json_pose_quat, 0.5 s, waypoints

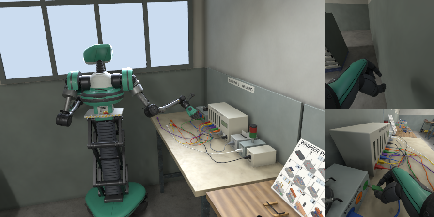R 82 -777 57, 10 -57 -81, -99 -16 0, 3, tips 16 33 124, 16 57 125, 6 45 62, -10 43 56, -22 42 51. L 282 364 100, 57 15 -81, 27 -96 2, 13, tips 15 -27 125, 15 -66 125, 6 -43 74, -10 -40 66, -22 -39 60. Base. Camera -2094 -369 850, 95 -4 -30, -6 -100 -5
{"right": {"position": [0.082, -0.777, 0.057], "rotation": [0.197, 0.727, -0.615, 0.233], "gripper": 0.003, "thumb": [0.016, 0.033, 0.124], "index": [0.016, 0.057, 0.125], "middle": [0.006, 0.045, 0.062], "ring": [-0.010, 0.043, 0.056], "little": [-0.022, 0.042, 0.051]}, "left": {"position": [0.282, 0.364, 0.100], "rotation": [0.034, -0.941, -0.132, -0.310], "gripper": 0.013, "thumb": [0.015, -0.027, 0.125], "index": [0.015, -0.066, 0.125], "middle": [0.006, -0.043, 0.074], "ring": [-0.010, -0.040, 0.066], "little": [-0.022, -0.039, 0.060]}, "base": [0.000, 0.000, 0.000]}

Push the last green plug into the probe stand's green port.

{"right": {"position": [0.083, -0.785, 0.057], "gripper": 0.000, "thumb": [0.017, 0.044, 0.121], "index": [0.018, 0.046, 0.121], "middle": [0.006, 0.045, 0.063]}, "left": {"thumb": [0.015, -0.027, 0.124], "ring": [-0.010, -0.040, 0.065], "little": [-0.021, -0.039, 0.059]}}
